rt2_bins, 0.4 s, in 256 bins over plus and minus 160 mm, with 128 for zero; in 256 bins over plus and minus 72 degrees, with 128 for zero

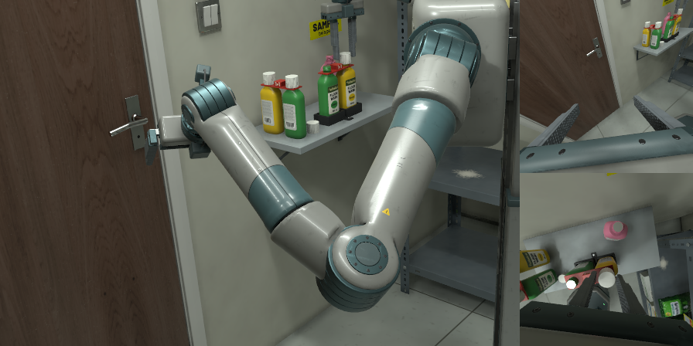R 385 -683 199, 0 0 -100, -79 -62 0, 47. L 542 310 241, 48 -66 -58, -84 -52 -11, 128. Base. Camera 53 1425 682, 27 -88 -38, -96 -26 -9

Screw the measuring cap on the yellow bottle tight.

0 128 128 128 128 128 213 162 128 128 128 128 128 128 0 128 128 128
